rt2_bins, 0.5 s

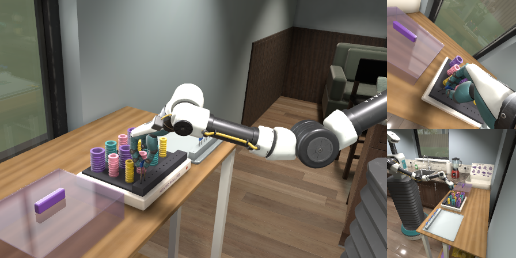R 688 -160 128, 3 -1 -100, 94 -35 3, 3, tips 15 38 124, 24 56 126, 6 57 125, -10 42 56, -22 42 51. Base. Camera 492 659 601, 8 -91 -40, -99 -11 7

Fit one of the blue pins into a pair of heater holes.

0 128 128 120 128 128 128 255 128 128 128 128 128 128 128 128 128 128 128 128 128 128 128 128 128 128
